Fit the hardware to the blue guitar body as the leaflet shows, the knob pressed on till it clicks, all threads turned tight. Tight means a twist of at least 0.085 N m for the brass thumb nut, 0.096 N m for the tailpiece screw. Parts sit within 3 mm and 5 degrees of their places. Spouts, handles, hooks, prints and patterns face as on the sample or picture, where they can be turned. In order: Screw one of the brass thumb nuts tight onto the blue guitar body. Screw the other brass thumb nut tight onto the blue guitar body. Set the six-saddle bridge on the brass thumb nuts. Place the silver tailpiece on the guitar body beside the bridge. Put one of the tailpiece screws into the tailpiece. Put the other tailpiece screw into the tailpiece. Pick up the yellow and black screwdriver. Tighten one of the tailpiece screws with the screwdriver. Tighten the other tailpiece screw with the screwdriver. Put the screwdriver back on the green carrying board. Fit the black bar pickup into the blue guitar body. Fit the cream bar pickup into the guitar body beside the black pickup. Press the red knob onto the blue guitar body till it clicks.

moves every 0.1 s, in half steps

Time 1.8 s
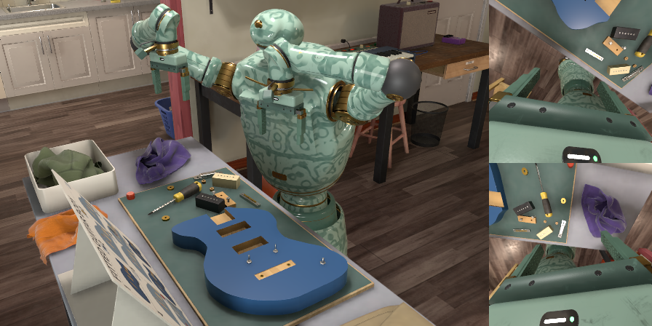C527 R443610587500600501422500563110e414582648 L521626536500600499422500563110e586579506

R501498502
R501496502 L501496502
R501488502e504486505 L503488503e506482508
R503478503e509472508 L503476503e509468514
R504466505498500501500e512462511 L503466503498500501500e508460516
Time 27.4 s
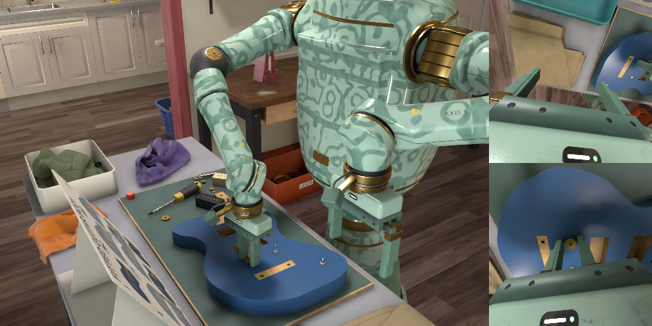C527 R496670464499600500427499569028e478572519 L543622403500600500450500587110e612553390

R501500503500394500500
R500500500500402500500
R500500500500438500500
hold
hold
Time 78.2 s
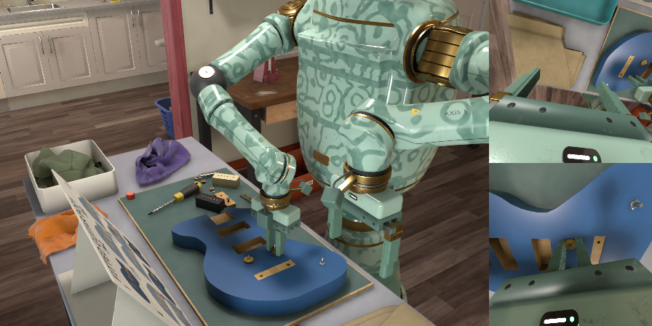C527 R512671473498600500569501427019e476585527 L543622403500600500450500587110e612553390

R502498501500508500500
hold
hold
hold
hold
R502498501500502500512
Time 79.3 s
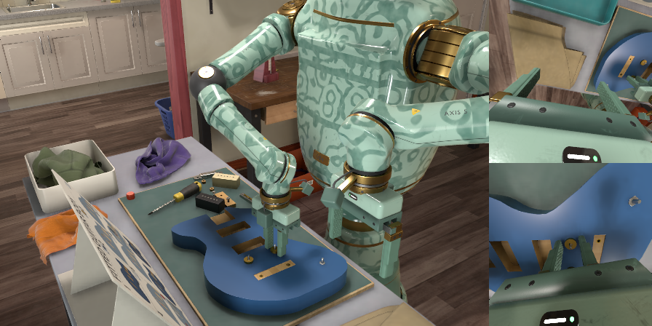C527 R512671473498600500566501425031e475585527 L543622403500600500450500587110e612553390

R500500500
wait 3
R502484501
R500466504500498500493
R496458528500484500500
R493458553500470500500
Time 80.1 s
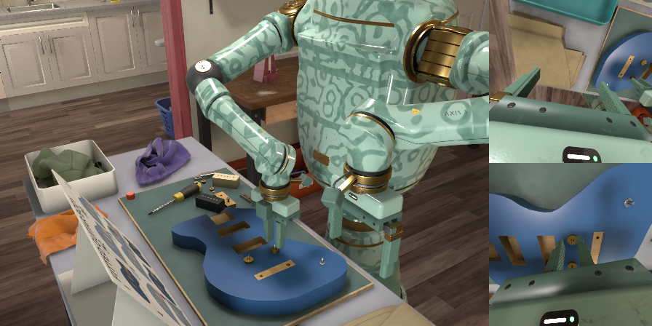C527 R512665475498600500570502429024e473581529 L543622403500600500450500587110e612553390

R489472576500458500500
R485490591500450500500
R486498593501446498500
R486498593503446499500
R485500595503446499500
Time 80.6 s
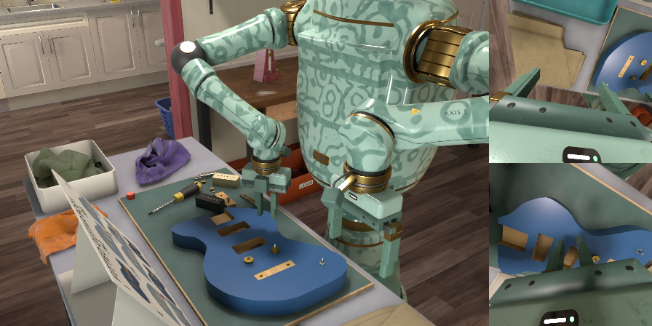C527 R507662499498600500595502467024e463572543 L543622403500600500450500587110e612553390

R485500595501446498500
R486500593500446500500e480462551
R486500593500446500500e486466549
R487498592502448501500e483480571
R487498592502448501500e488500594
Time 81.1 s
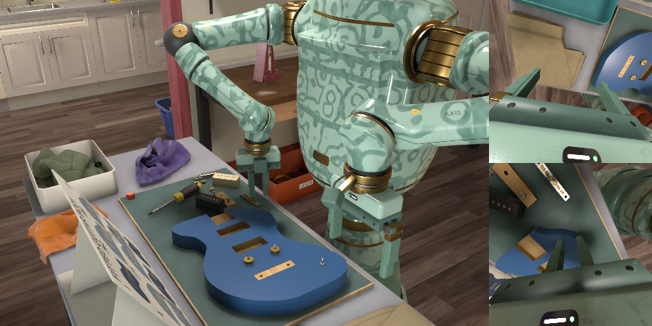C527 R503662525498600500598502519024e457564561 L543622403500600500450500587110e612553390

R484502592500448500500e496506608
R485506591500448500500e503506612
R487512575502456501500e511512598
R491520557502466501500e513514574
R494522531500480500500e510514543
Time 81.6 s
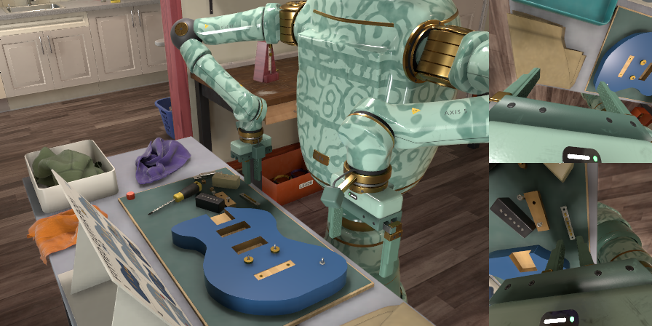C527 R499665547498600500581501559024e458567588 L543622403500600500450500587110e613553390

R498518512500492500500e506516517
Re503510506
R500502500
hold
hold
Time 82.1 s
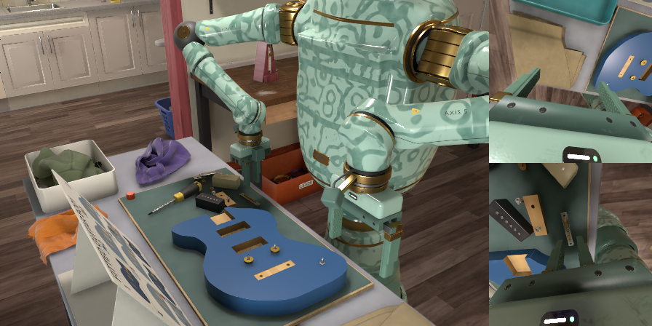C527 R499667549499600500578501562024e459569591 L543622403500600500450500587110e612553390

hold
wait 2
R496520500500502500500e506520506
R491538500502504501500e509538512
R493542501e513542514
R495538501500502500500e513538517
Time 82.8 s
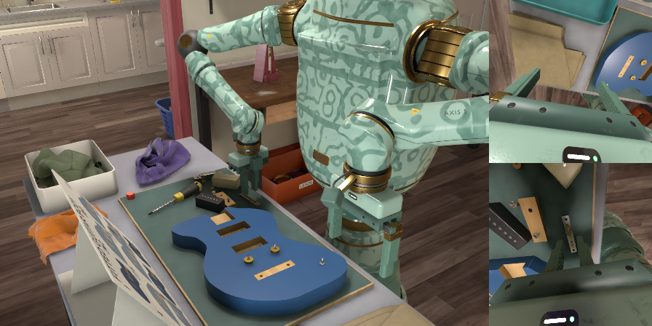C527 R497675548499600501580500561024e461575592 L543622403500600500450500587110e612553390

R497534501e513534517
R499530502e514530512
R499522502e506516501
R500516500e499506493
Re498502492
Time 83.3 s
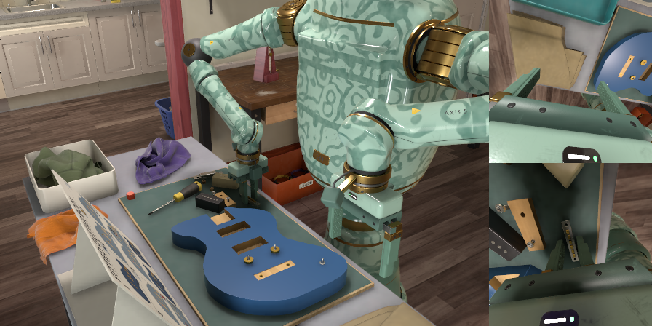C527 R497682548499600501580500560024e463581594 L543622403500600500450500587110e612553390

hold
hold
hold
R499500502500500500476
hold
hold
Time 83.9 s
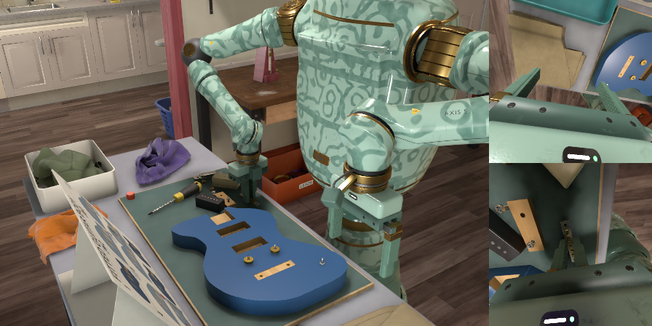C527 R497682549499600501580501560012e463581594 L543622403500600500450500587110e612553390

hold
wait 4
R502502501e496498491
hold
hold
hold
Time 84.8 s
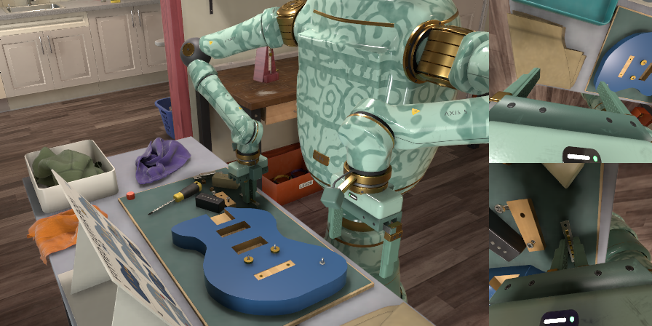C527 R497682549499600501580501560012e463581593 L543622403500600500450500587110e612553390

R502476501e503494518
R501446498e509486537
R501422487500494500500e504474530
R502414471499484502500e490462497
R506436441500468500500
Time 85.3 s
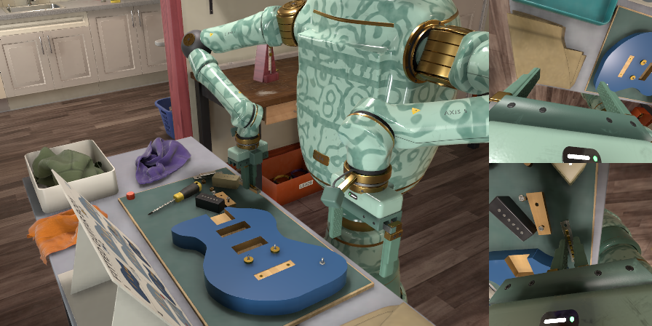C527 R497667546498600500576501565012e463575597 L543622403500600500450500587110e612553390

R507464414502456501500
R507484403502450501500
R509494399500446500500
R509498399498446499500
R507500398498446499500
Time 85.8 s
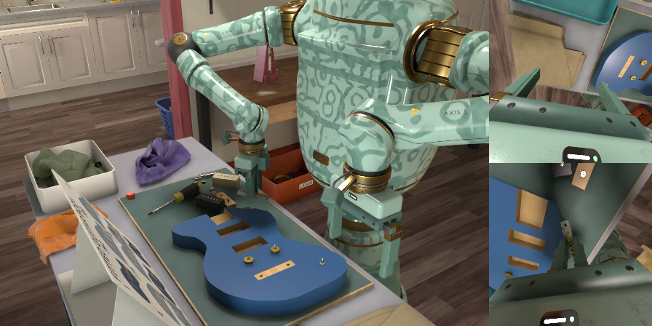C527 R500662519498600501538500592012e458572566 L543622403500600499450501587110e612553390

R507500398500446500500
R508498397500448500500
R508498397498448499500
R507500398498446499500
R507500398497446501500
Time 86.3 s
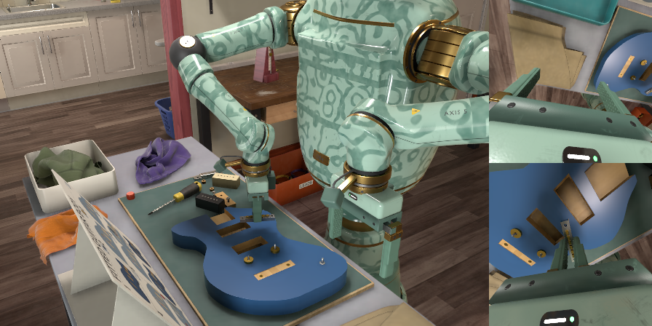C527 R502662490499600501488499599012e464569539 L543622403500600499450501587110e612553390

R506500400499448502500
R506502413500456500500
R505504434498464499500
R502506460497476501500
R500508479499488502500
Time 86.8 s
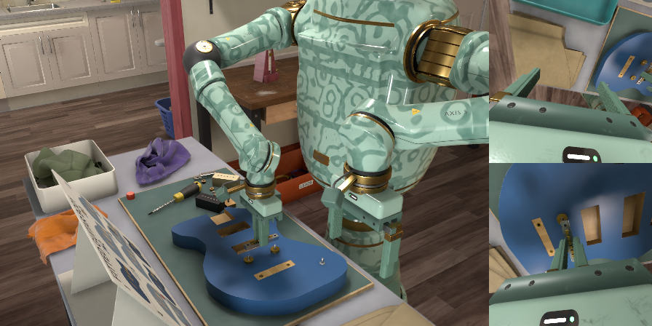C527 R504663469498600500452499588012e474569523 L543622403500600500450500587110e612553390

hold
hold
R500500500
hold
hold
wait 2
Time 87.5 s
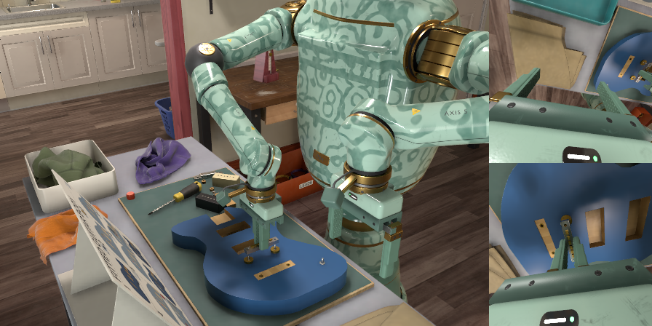C527 R504664468498600500450499587012e475570522 L543622403500600500450500587110e612553390

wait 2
R501502503498498499500
R501508503
R501510503
R500510500
R500510500
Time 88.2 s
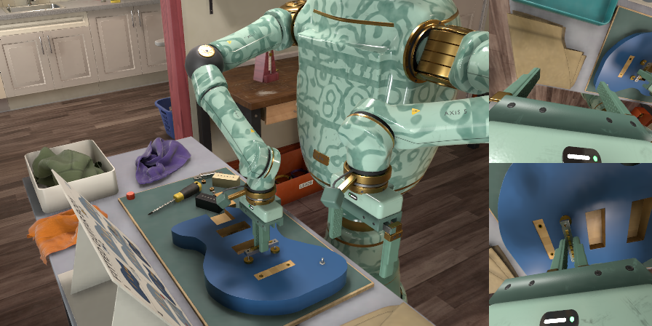C527 R504666468499600500450500586012e475572522 L543622403500600500450500587110e612553390

R502510501
R501510503
R499510502
R499510502
hold
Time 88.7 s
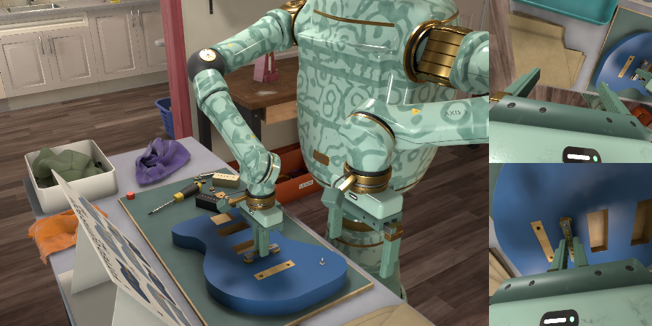C527 R504668468499600500450500586012e475574522 L543622403500600500450500587110e612553390

hold
R500498500500500500500
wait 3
R502500501500500500512
hold
hold
